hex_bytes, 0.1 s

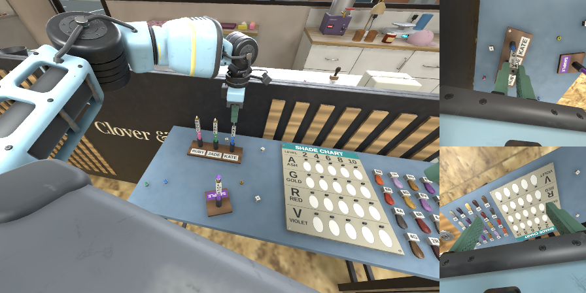R 383 206 115, 1 100 0, -92 0 38, 110. L 52 345 459, 0 100 0, -15 0 -99, 14. Base. Head 22 47. Camera 1386, 0 73 68, 100 0 0

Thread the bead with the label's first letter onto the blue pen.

8008008008008008000007FA80281A800800800E98800800800800800
